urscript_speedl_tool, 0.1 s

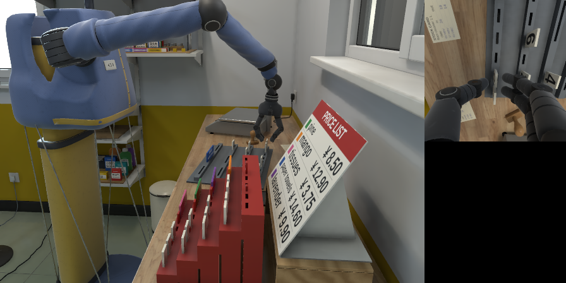R 260 491 1613, -6 100 2, -97 -7 24, 26, tips 0 -25 177, 15 23 178, -15 23 178. Base. Camera 586, 0 30 95, 100 1 0

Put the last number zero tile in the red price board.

speedl(in_tool([-0.002, 0.011, 0.022, 0.00, 0.00, 0.00]), a=5)
rq_move(215)
set_thumb([0.000, 0.030, 0.000])
set_index([0.000, -0.026, 0.000])
set_middle([0.000, -0.020, 0.000])
set_base([0.000, 0.000, 0.00])
